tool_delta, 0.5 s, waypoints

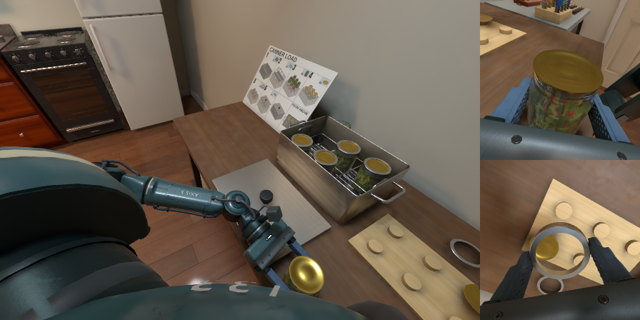R 451 383 83, -1 100 0, -93 -1 36, 71. L 129 465 132, 67 27 -69, -72 1 -69, 69. Base. Head 33 43. Camera 522, 0 68 73, 100 0 0

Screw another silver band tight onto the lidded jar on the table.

R530645501499501433485 L500500500500500500481 B500500500 E499500
